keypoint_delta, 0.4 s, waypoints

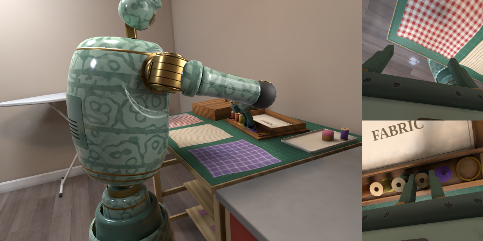R 290 339 1117, 42 90 9, 25 -2 -97, 25. L -163 216 1408, 0 100 0, 59 0 -81, 110. Base. Camera 1164, -2 26 96, 100 8 0

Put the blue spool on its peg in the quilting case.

R499500500497499515505499485 L500500500
